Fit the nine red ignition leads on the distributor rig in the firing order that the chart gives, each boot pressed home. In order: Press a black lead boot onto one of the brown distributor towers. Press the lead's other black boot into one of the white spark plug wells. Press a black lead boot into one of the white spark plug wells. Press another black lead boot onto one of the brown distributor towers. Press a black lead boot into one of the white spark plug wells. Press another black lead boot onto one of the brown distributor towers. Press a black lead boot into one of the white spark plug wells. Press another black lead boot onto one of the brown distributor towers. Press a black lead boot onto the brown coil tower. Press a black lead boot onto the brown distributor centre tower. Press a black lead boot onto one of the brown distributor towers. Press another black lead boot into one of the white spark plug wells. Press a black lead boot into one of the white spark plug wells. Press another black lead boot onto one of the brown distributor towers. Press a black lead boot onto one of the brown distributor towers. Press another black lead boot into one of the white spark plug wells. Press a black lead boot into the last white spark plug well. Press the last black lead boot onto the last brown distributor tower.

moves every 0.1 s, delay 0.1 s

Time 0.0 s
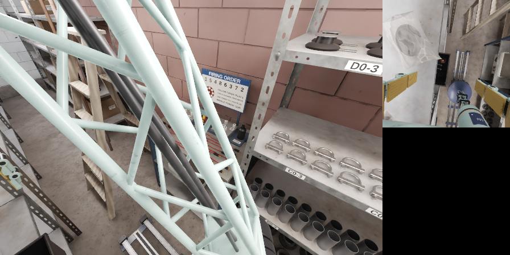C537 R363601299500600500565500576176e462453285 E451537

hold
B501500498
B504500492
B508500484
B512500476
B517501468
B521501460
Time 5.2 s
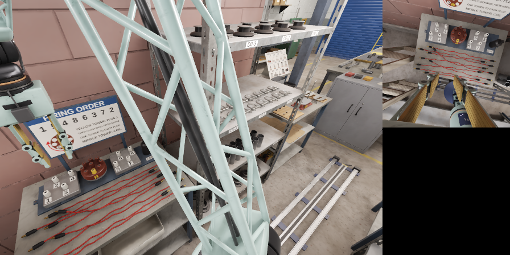C537 R387601348499600498578502562045e475451303 E451537

R520500526
R512500515502502499500
R505500506
hold
hold
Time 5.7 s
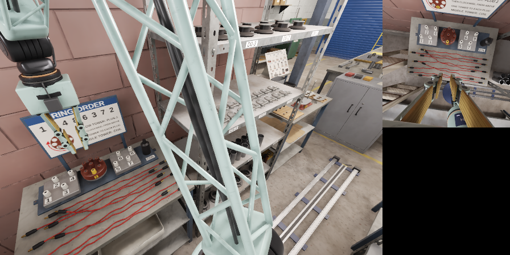C537 R396601360499600499582502558027e479450307 E451537

R500500499501500499500
hold
hold
R500502500
R500507500e500507500
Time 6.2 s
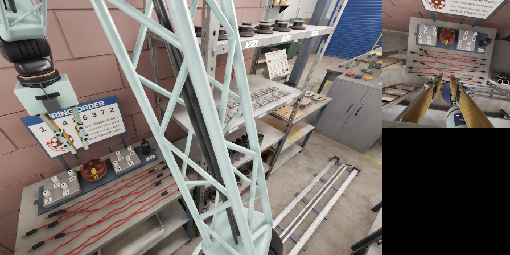C537 R396601360500600500582500558027e478450306 E451537

R500513500e500514500
R500518500e501519499
R500521500e500521500
R500525500e498523501
R500527500e498523501
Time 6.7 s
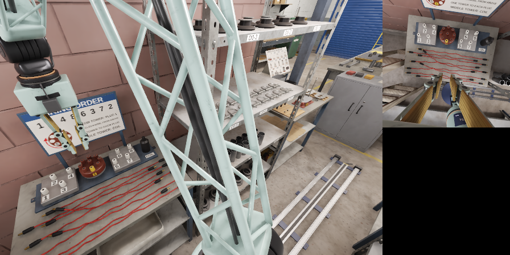C537 R396602360500600500582500558027e478450307 E451537

R500526500e498523501
R500522500e500522500
R500521500e500522500
R500520500e501521499
R500521500e500521500
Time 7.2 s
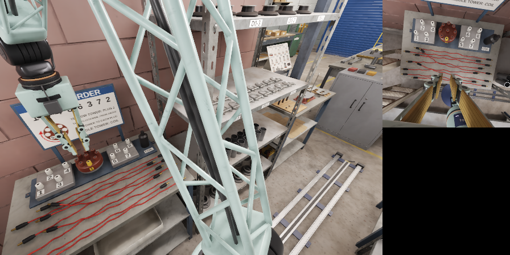C537 R396603360500600500582500558027e478451307 E451537

R500521500e500521500
R500522500e500521500
R500521500e500521500
R500521500e500521500
R500520500e500521500
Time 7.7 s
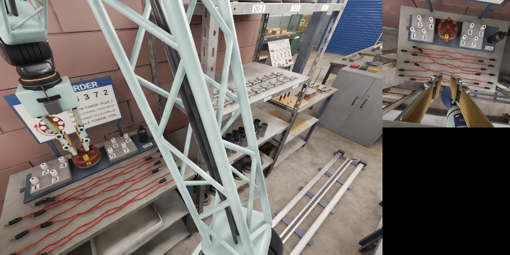C537 R396603360500600500582500558027e477451307 E451537

R500521500e500521500
R500520500e501521499
R500521500e500522500
R500521500e500522500
R500521500e500522500
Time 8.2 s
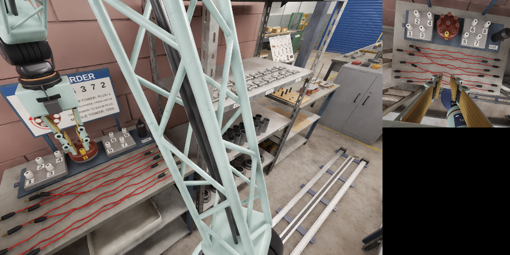C537 R396603360500600500582500558027e478451307 E451537

R500521500e500522500
R500522500e500522500
R500522500e500522500
R500519500e502521499
R500513500e503519498
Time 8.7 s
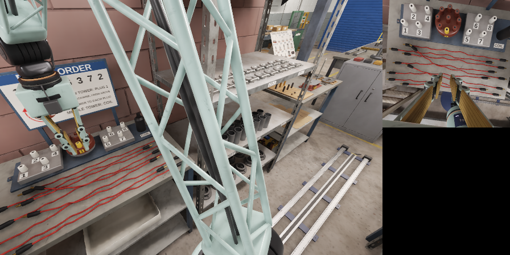C537 R396603360500600500582500558027e478451307 E451537

R500508500e502512498
hold
hold
hold
hold
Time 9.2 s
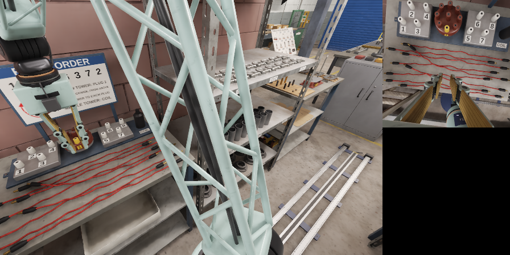C537 R396601360500600500582500558027e478450306 E451537

hold
E503500
E521500
E552500
E586500
E609500
E615500
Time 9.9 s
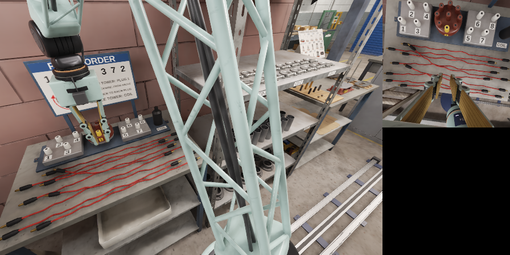C537 R419601375500600500590500544027e492450309 E460537

E600500
E567500
hold
hold
hold
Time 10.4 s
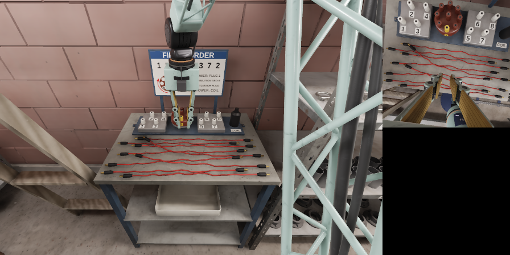C537 R494601396500600500600500499027e529450304 E487537

hold
hold
hold
R499501500500502501500
R498501500499504502500
R495502499498508504500
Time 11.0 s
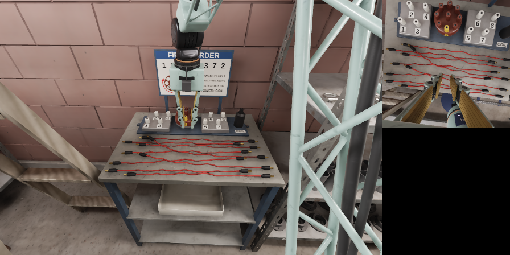C537 R496601396499600500600501495027e530450304 E488537

R492504499497512506500
R490505499496515508500
R490505499495516509500
R490505499496516510500
R489506500496516510500
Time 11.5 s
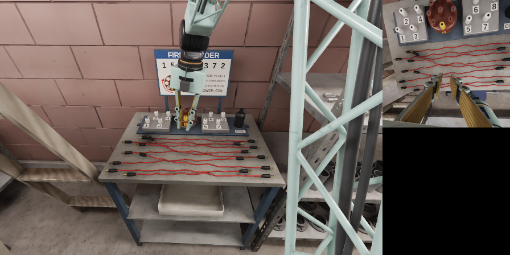C537 R492603395489599496596510474027e531451307 E488537

R489507500496517510500
R490507501496517510500
R490506501496516510500
R489506502496516510500
R489508502496517510500
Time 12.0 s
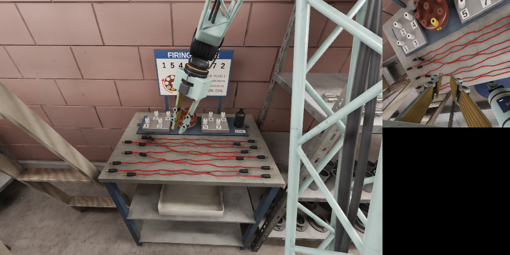C537 R486607396469595495579522443027e534452310 E488537

R490508502496517510500
R490508503496517510500
R490508503496516510500
R489509503496516510500
R490510504496517509500
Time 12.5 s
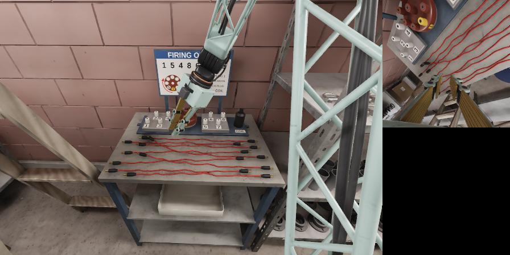C537 R480611397453588499554528421027e536454314 E488537

R490509504496517509500
R490509504497517510500
R490510505497517510500
R490511505496517510500
R489511505496517509500
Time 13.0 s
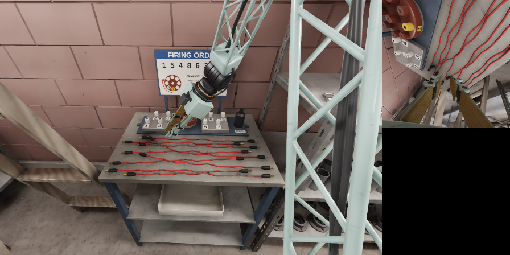C537 R476616399442581508526528408027e537456319 E488537

R489511506497516509500
R489511506497516509500
R490513507496517509500
R490513506496517509500
R490512507497517510500
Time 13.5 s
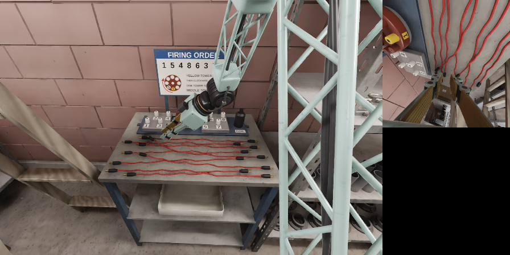C537 R469622403433571522490520403027e536459326 E488537

R490513508497517509500
R490514508497517509500
R489514508496517509500
R490515509496517509500
R490514508497515508500
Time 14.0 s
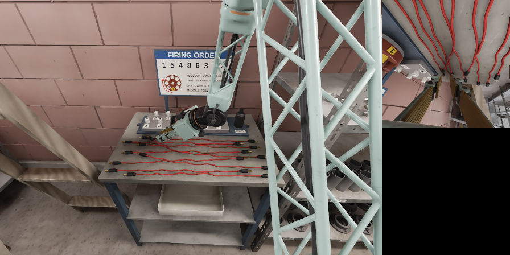C537 R464629407432562538458509410027e531465335 E488537

R492512508498514507500
R494509506498510506500
R496505503499506504500
R499503502500503501500
hold
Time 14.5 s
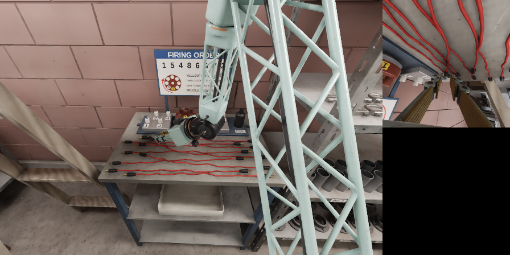C537 R461634410433557548442500419027e525471343 E488537

hold
hold
R495501502501500502500
R490503506502500504500
R483507513505501507500
R477509517507501510500
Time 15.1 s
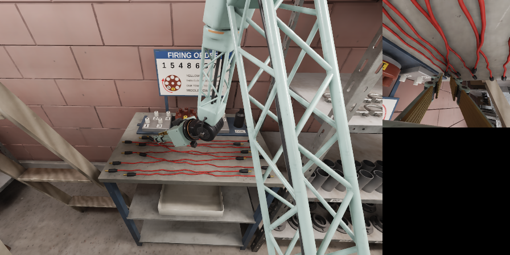C537 R459635411433555549441500419027e523473345 E488537

R476512518507501510500
R480513515506501508500
R487513510
R492513506
R496508502
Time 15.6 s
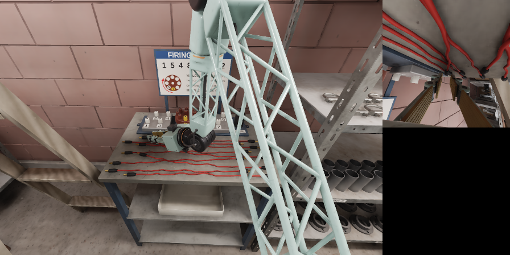C537 R449641419428542554440500420027e514488360 E488537

R498505501
R500502500
hold
hold
R500500500500500500473
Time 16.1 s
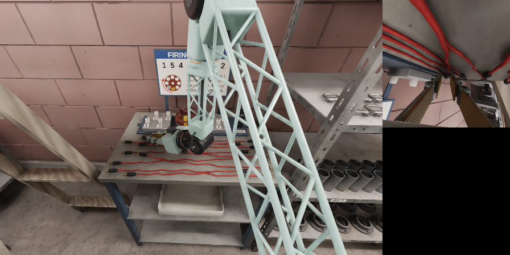C537 R448643420427541555440500420027e513491363 E488537

hold
hold
hold
hold
hold
hold
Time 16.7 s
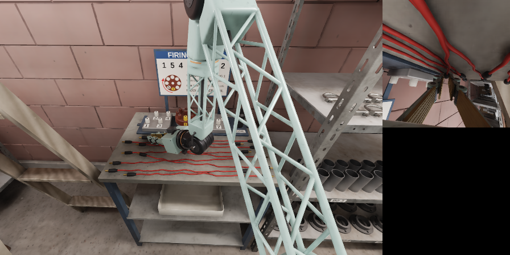C537 R448644420427541555440500420015e513491363 E488537

hold
R501496500
R502492499
R505485500500498498500
R507480502501497496500
R508477506501494492500
R509479510501492488500
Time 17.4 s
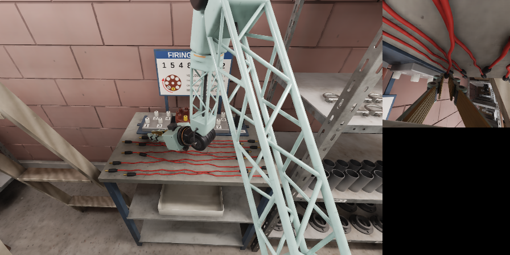C537 R450638420427542554441502419015e516485358 E488537

R511483514501490485500
R512484516501490483500
R511485517502490483500
R512484516502491483500
R512485515502491483500
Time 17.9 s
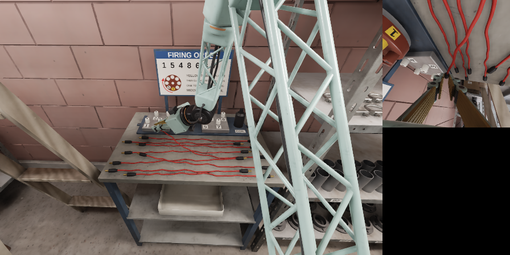C537 R455629427431558543459517410015e525472345 E488537

R511486514502491483500
R510488515503492484500
R509489514503492485500
R508490512503492487500
R508490511502493487500
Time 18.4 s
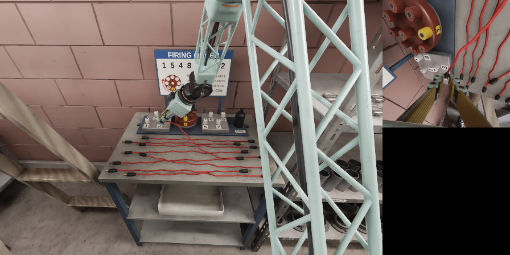C537 R461622434443574535481529406015e527466336 E488537

R508492511502493487500
R508492510502493487500
R508493510502492487500
R508493510502492487500
R509493511502492486500
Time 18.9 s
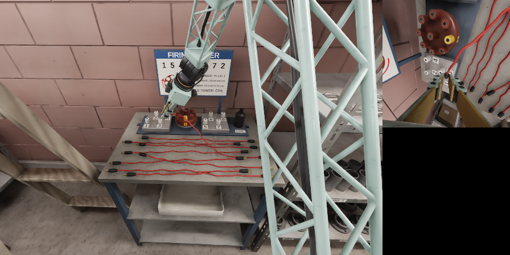C537 R465618440455584531500534406015e526464333 E488537

R510492510502492486500
R510493511502491484500
R511493511503490483500
R511494511503490483500
R511494511503491483500
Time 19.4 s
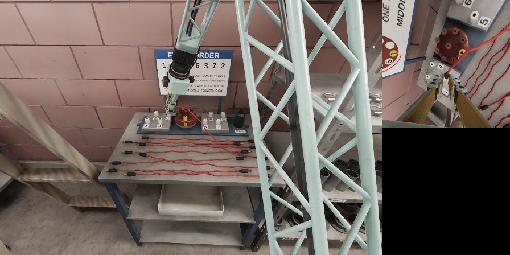C537 R470613446474592528527535410015e522465333 E488537

R511495511502491483500
R511495511502490482500
R511495510503490482500
R511495509503490483500
R511496509503490483500
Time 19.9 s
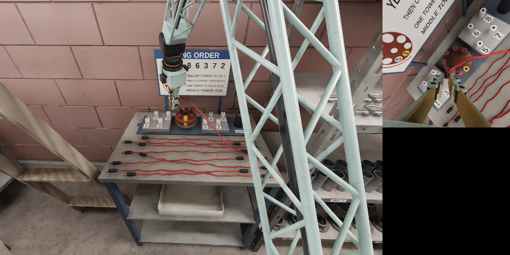C537 R476610453496596529551527419015e517467334 E488537

R511497509503490483500
R510498509503490482500
R511498508503490482500
R512499509503491483500
R512500509502491484500
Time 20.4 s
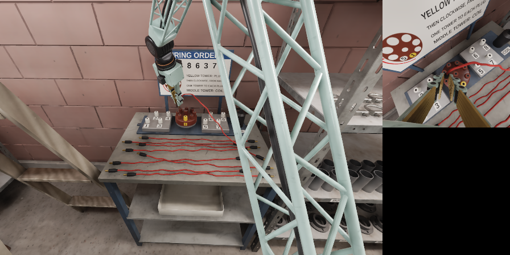C537 R481607458515593534570515430015e510470336 E488537

R512504511502493487500
R513508514501495491500
R513510513501498495500
R511510510501499497500
R506508506
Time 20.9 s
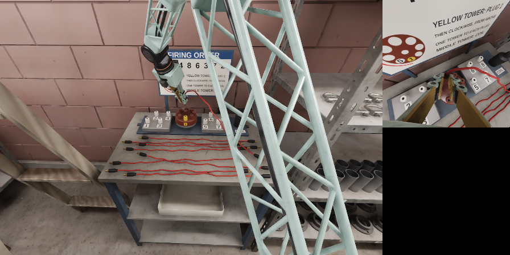C537 R488608464529587540580501440015e507474340 E488537

R503505503
R501501501500500500500
R500500500
hold
hold
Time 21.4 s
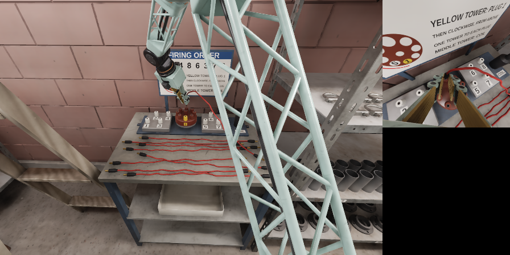C537 R490611467530586540580500440015e507475342 E488537

hold
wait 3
R499503499
R497506498
R498508500500500499500
R501508502
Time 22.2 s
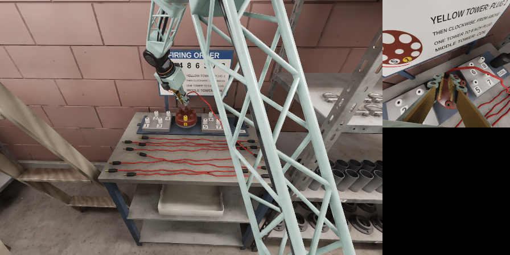C537 R489613466530586540580500440015e506475342 E488537

R502507502
R501506500
hold
hold
R500502500
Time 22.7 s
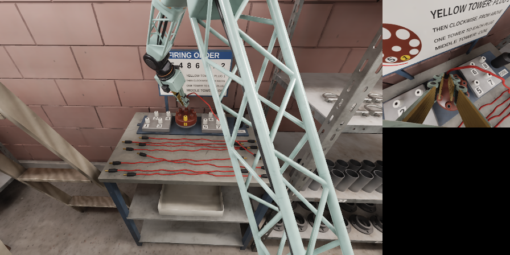C537 R490615467531586541580500440015e505477344 E488537

hold
R500503500
R500507499
R500513499
R500516500
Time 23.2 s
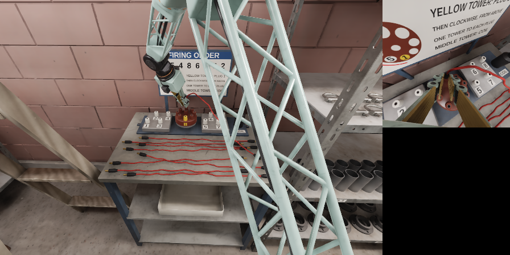C537 R489617467531586541580500440015e505477344 E488537

R500515500
R500514500
hold
R500505500
R500499499
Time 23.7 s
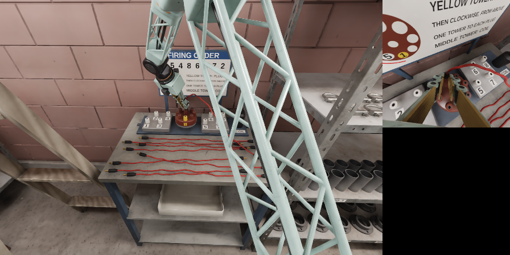C537 R489618467532585542580500440015e504478345 E488537

R500498499
hold
hold
R499499499500500500510
hold
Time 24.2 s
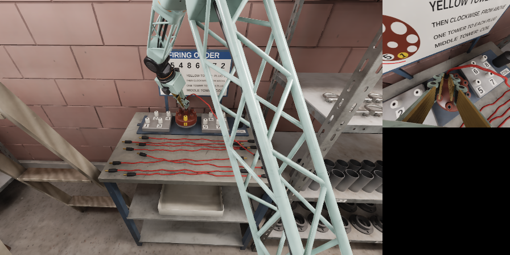C537 R490618467531586541580500440015e505478345 E488537

R498498498
R496496495
R492491488
R488487481499499500500
R491486475497498500500
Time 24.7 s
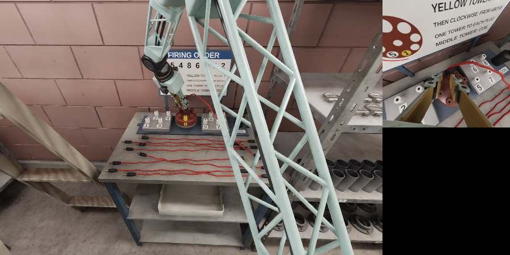C537 R487615463530586541580500440025e505476343 E488537

R497488472494496499500
R510492472490493499500
R521497474486490499500
R529501475484489499500
R530503475483488499500
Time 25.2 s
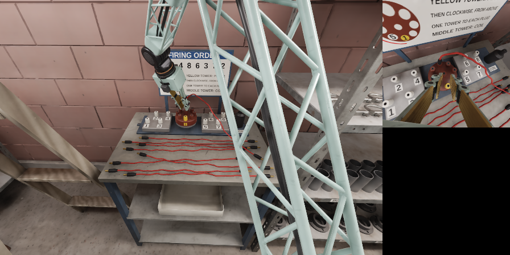C537 R491611449527591532587491452026e509469334 E488537

R531503476483488499500
R532504477483488499500
R532505478483488499500
R532505478483488498500
R532506479483488498500
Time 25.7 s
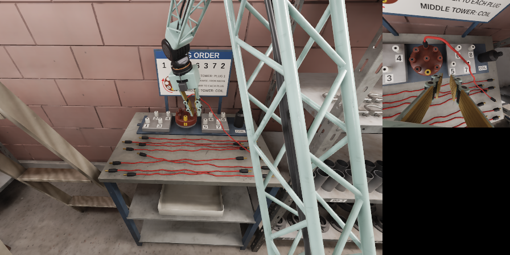C537 R507613437524596512595479477026e519466334 E488537

R532506479483489498500
R532507481483489498500
R532508482484488497500
R532509482484488497500
R532510482483488497500
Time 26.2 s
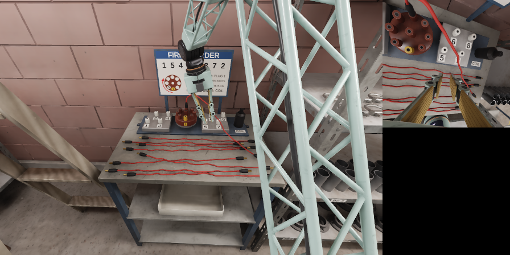C537 R523616427527596492596474505026e525468339 E488537

R532510483483488498500
R532510483483488498500
R532511484484488497500
R532512485484488497500
R532513485484487497500
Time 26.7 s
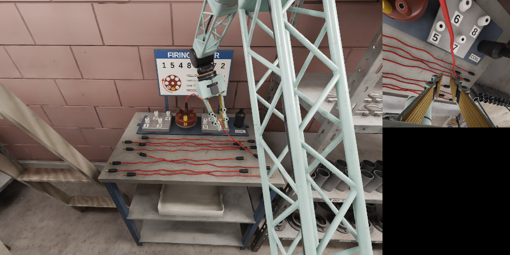C537 R538621419532591474592477531026e530473348 E488537

R533513487484487497500
R531514487484487497500
R532514488484488497500
R532515488484488497500
R532515489485487497500
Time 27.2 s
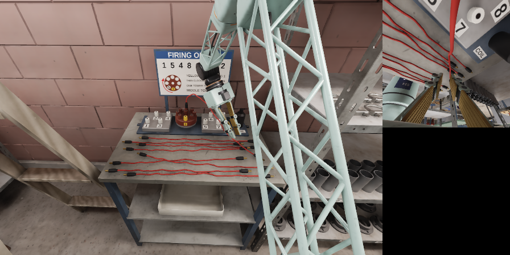C537 R556628411543580457581488558026e533482359 E488537

R530515490486487497500
R526513492487489497500
R519511494490492497500
R512507497494495498500
R506503498
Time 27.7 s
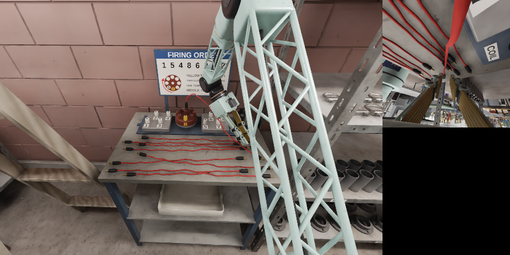C537 R569635407553568450569500573026e534491368 E488537

hold
hold
hold
R502501497500499499500
R505502493499499498500
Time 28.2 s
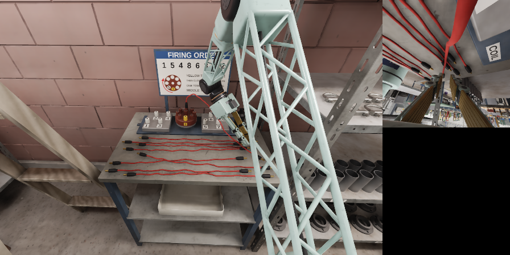C537 R570636406555567450567500574026e534492369 E488537

R510503485498499497500
R515505480497498496500
R517506475496498496500
R516508477496498496500
R513510481497498497500
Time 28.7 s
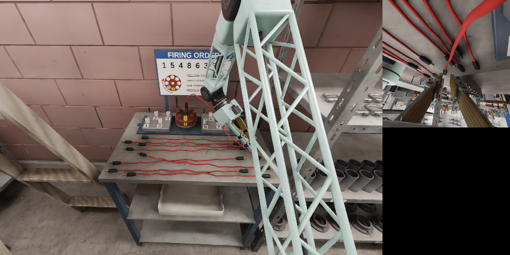C537 R577638397560561448565500576025e535492369 E488537

R509512487
R506512493499500499500
R503511498
R501508500
R500504499
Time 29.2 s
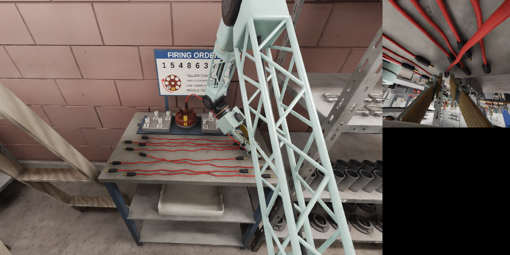C537 R580644392562558448564500576026e535495372 E488537

hold
hold
R500500500501500500474
hold
hold
